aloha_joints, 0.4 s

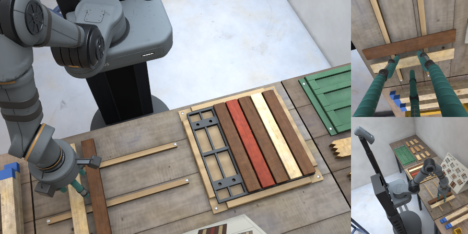R joints 26 -2 25 132 -6 26 28, 453 -182 65, 0 1 -100, 86 50 1, 60. Torso joints 739. Camera 771 11 918, -46 13 -88, 29 96 -1
[0.457, -0.030, 0.437, 2.307, -0.100, 0.461, 0.486, 0.47, 0.739]

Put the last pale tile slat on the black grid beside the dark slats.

[0.457, -0.023, 0.463, 2.316, -0.099, 0.413, 0.500, 0.47, 0.739]
